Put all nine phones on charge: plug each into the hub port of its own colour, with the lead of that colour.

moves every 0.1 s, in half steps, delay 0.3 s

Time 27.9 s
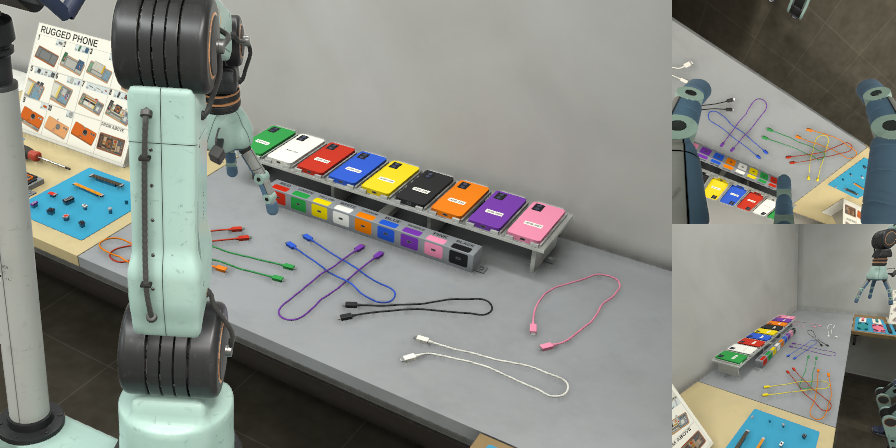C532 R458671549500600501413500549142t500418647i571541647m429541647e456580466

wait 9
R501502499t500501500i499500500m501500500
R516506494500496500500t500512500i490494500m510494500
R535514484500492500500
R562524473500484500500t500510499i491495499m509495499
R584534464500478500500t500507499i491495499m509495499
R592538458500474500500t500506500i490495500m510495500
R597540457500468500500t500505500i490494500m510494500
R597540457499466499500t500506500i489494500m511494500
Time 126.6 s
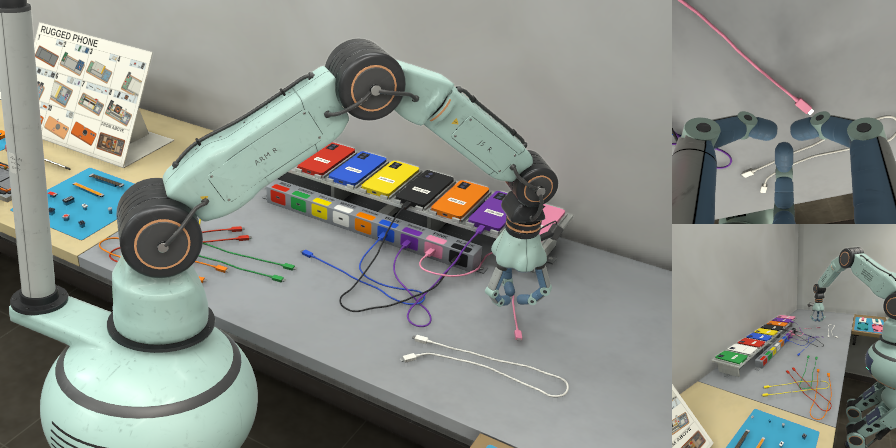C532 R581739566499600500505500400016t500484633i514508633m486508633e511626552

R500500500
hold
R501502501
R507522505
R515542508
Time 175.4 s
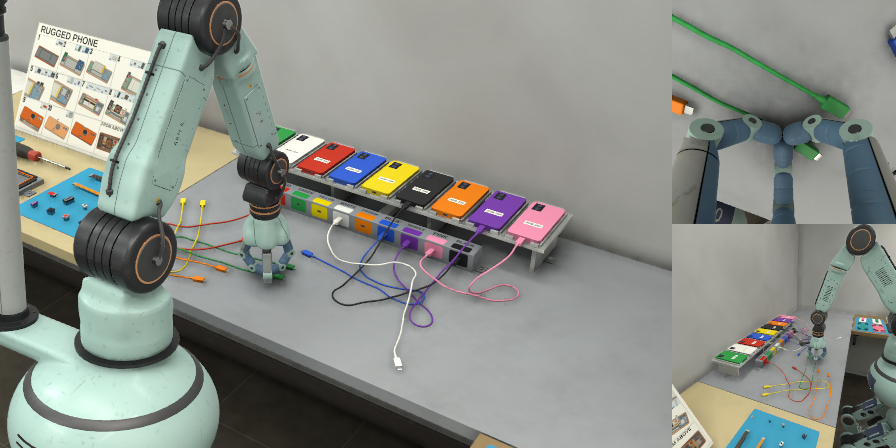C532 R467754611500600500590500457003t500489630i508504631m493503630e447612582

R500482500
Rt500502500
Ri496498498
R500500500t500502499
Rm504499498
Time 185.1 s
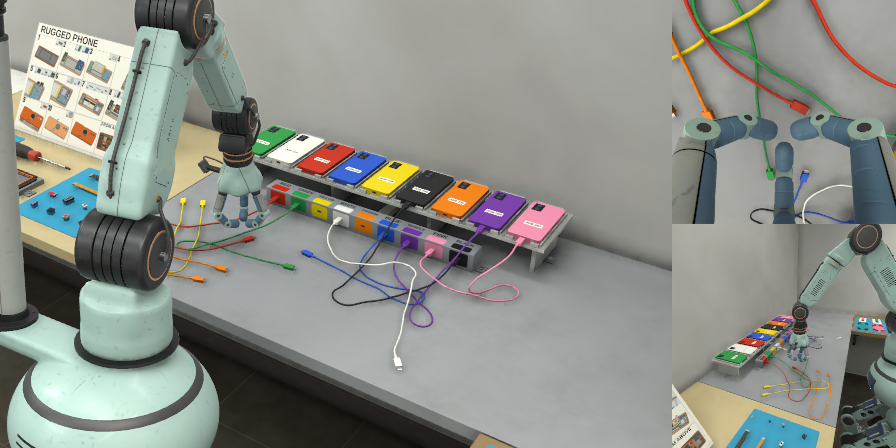C532 R452742640500600500587499549016t500484633i514508633m486508633e437612586

R487548512500508500500
R488556511500508500500
R493554507500508500500
R497540503500506500500
R499526501
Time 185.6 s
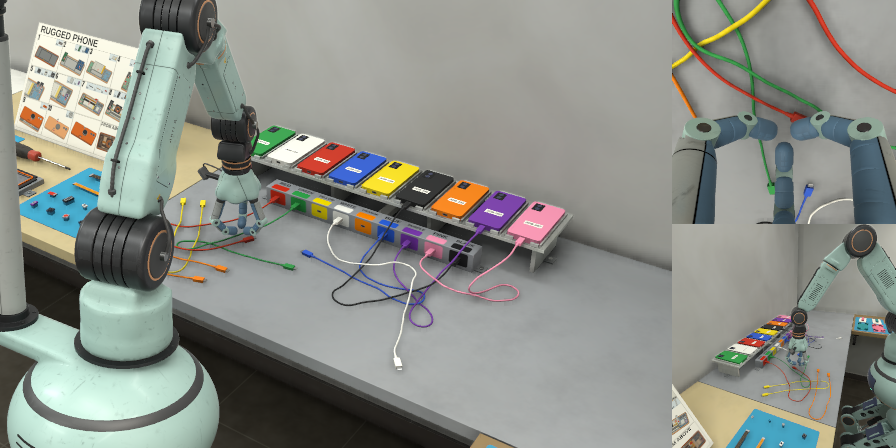C532 R450749642500600500589500546016t500484633i514508633m486508633e438615590

R500518497i502501503
Rt500505500i500501505
R500512497t500504501i501502503
Rt500501500i497499498m504497498
Rt500504498i491495493m511493493
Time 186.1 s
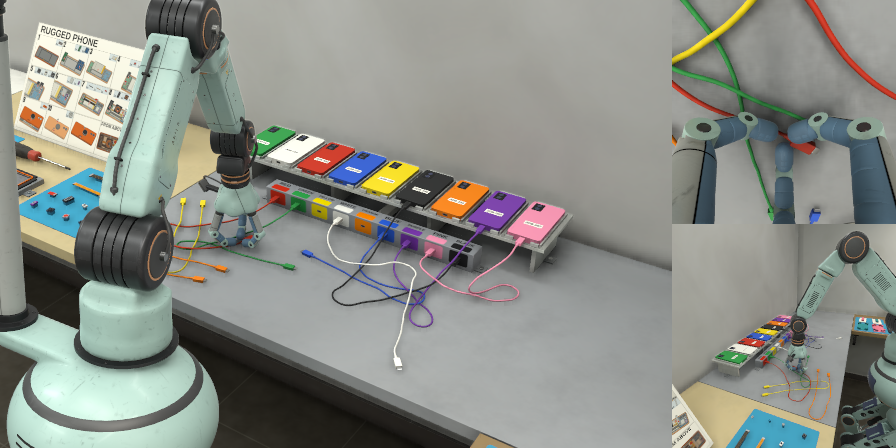C532 R450756642500600500590500543014t500486631i513507631m486508632e439620596

Rt500508495i485491488m516490488
Rt500509495i486492489m515491488
R503504500t500507497i489494493m511493492
Rt500505499i492496496m508495495
Rt500502501i495498498m506498497
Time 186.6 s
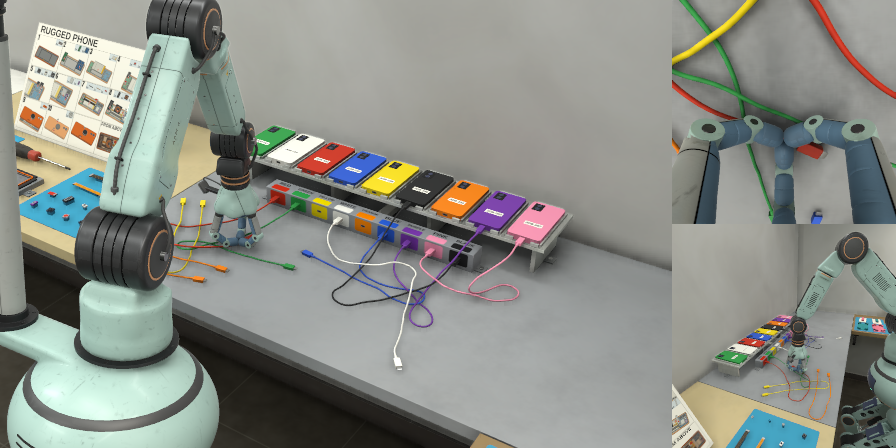C532 R449756642500600500590500543002t500491628i508504628m493504629e439620596

Rt500500502i497500500m503499499
R501504499t500499503i499501501m501500501
R501496499m502500500
R501488499t500499502
R500482500t500500501i497499499m503499498
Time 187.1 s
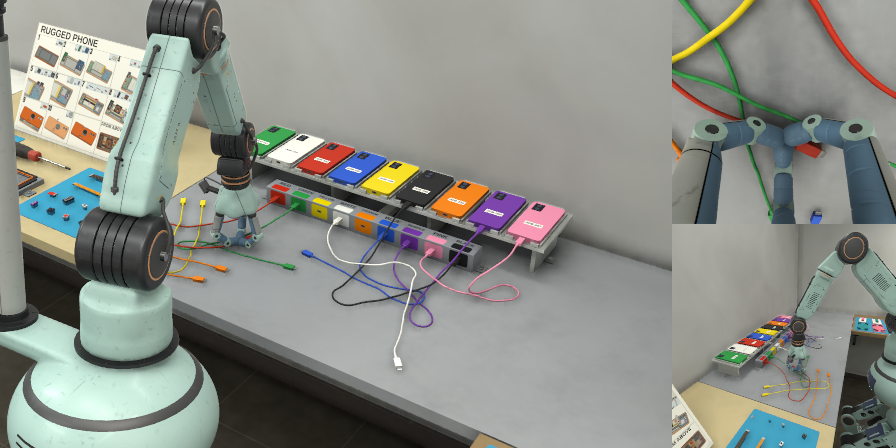C532 R450756642500600500591500543000t500493628i508503629m493503630e439620596

R500476500t500501500i496498498m504498498
R500472500t500502499m505497497
R500472500t500503499i495498497m505497497
R500482500t500503499i494498496m506497496
Rt500504499i493497496m507497496
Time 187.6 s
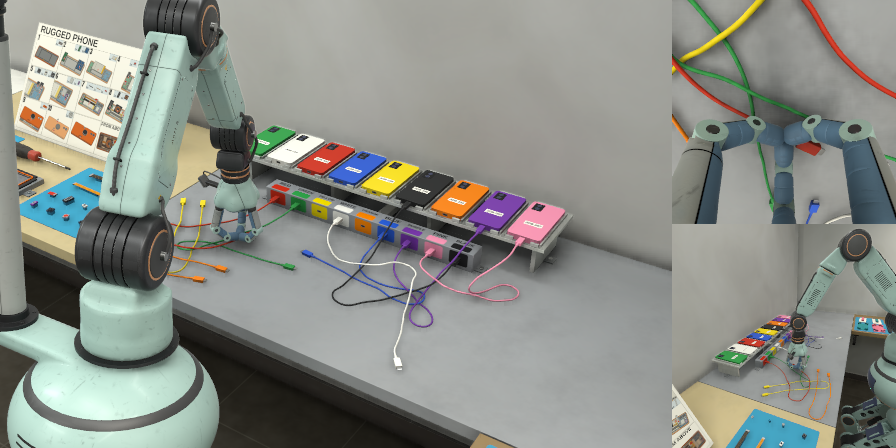C532 R450752642500600500590500543000t500492630i507503631m493504631e438618594

Rt500504498i492497495m508496495
hold
Ri492497495
hold
hold
hold
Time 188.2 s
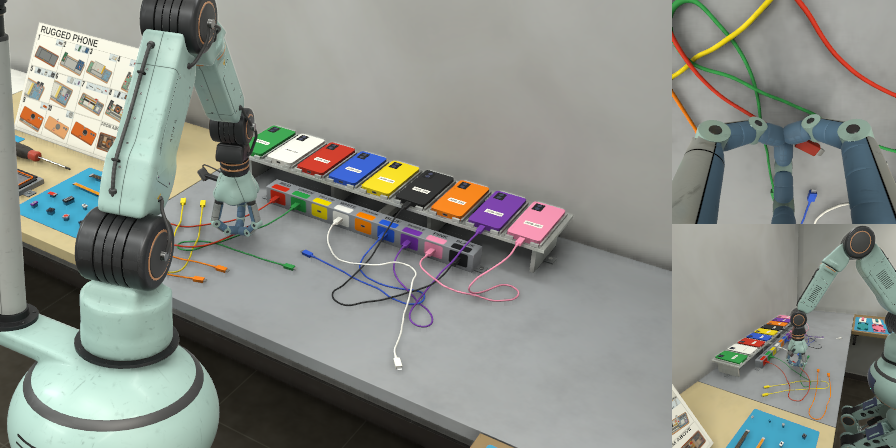C532 R450748642500600500590500543000t500494631i507503631m493503631e438616591

Rt500504498
hold
hold
Rt500505497
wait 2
R510494507500498500500
R520486519499494501500m509496494
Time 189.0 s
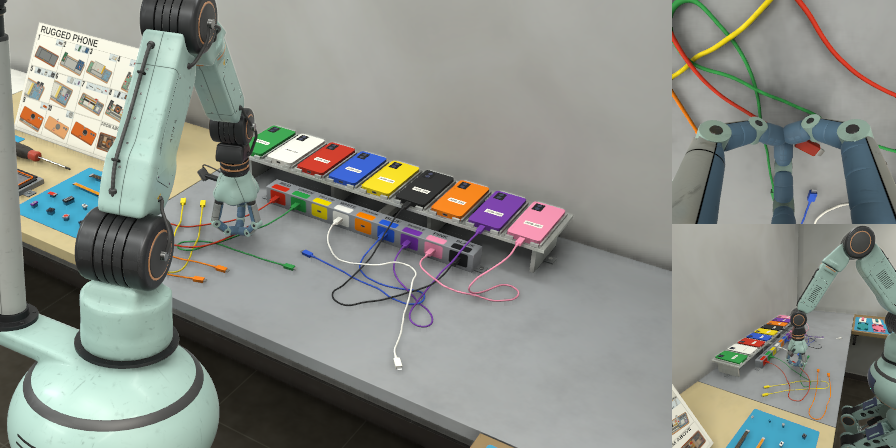C532 R450748642500600500590500543000t500494631i507503632m493503632e438616591

R540474537497486503500
R561458555496478504500
R574448565494470505500i491496494
R576446568493464507500
R574456571493462507500t500506496i490495492m510494492
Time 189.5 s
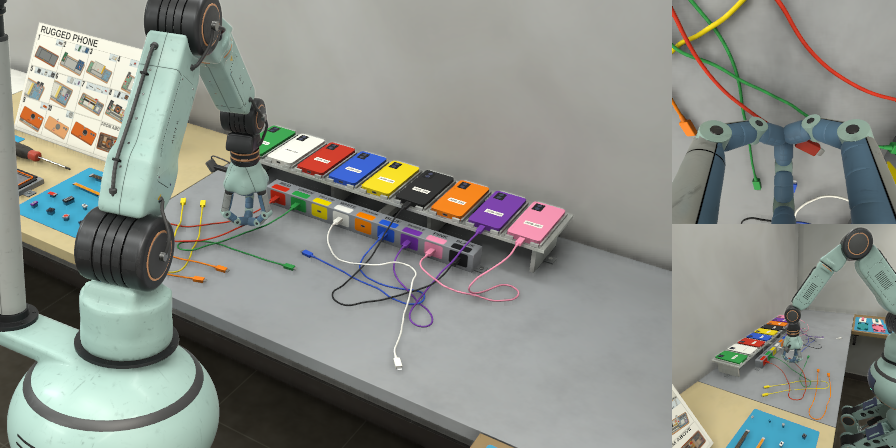C532 R456744648499600498587502550000t500494631i507503632m493504632e439617592

R569474572493464507500t500508495i488494491m512493491
R553494560494470505500t500509494i486493489m514492489
R532506541497480503500t500510492i484492487m516491486
R515508522499490501500t500512491i483491485m517490485
R504504507t500508494i487494490m513493490
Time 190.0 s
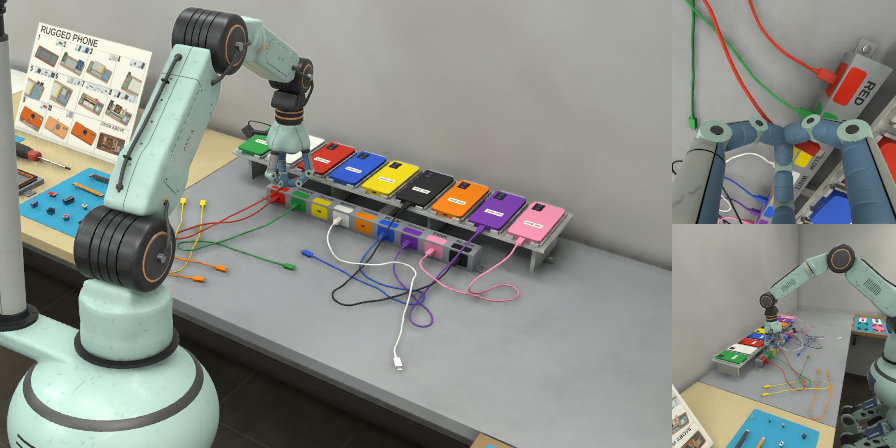C532 R476733666494599490566512574000t500494632i507503632m494503632e448628601

Rt500505497i491496494m509495494
Rt500505496
hold
Rt500507495i489495492m511494492
Rt500508494i487494490m513493490
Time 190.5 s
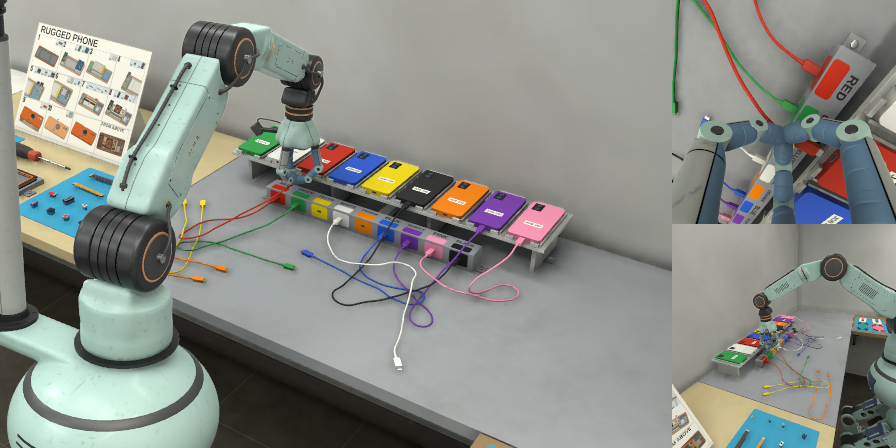C532 R479734670493599488560514579000t500494632i507503633m494503633e451636605

Rt500510493i486493488m514492488
Rt500511492i484492486m516491486
Rt500509493i487494489m514493489
Rt500506496i490496493m510495493
hold
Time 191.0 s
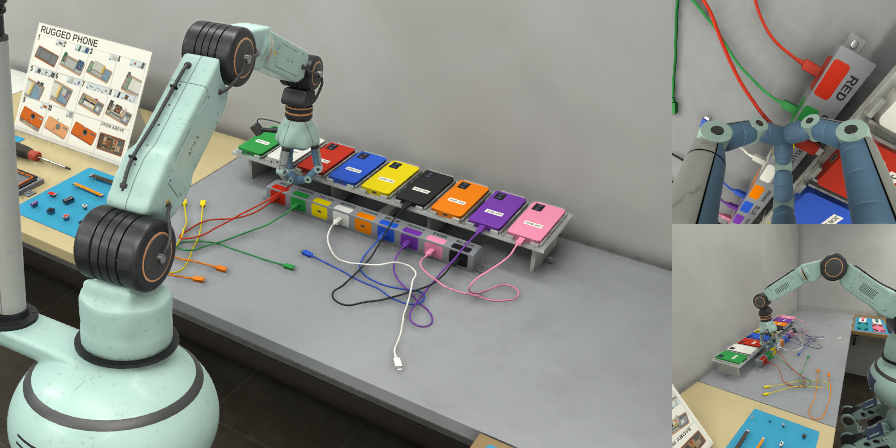C532 R479734670494599488560514579000t500494632i507503633m494503633e451636605

R501498504501498501500
R507496513505496506500
R509496516504496507500
R509500510501498504500
R507504505
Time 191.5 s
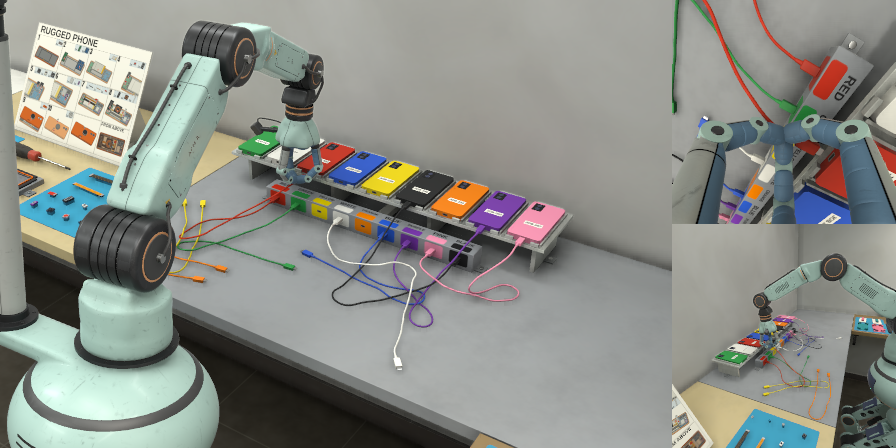C532 R479734671493599489559513579000t500494632i507503633m494503633e451636605

R506504503t500508494i488494491m512494490
R505502506t500509493i487494489m513493489
R505500506t500510492i485493487m515492487
R505498509t500512491i483492486m517491485
R507498510t500513490i482491484m518491484
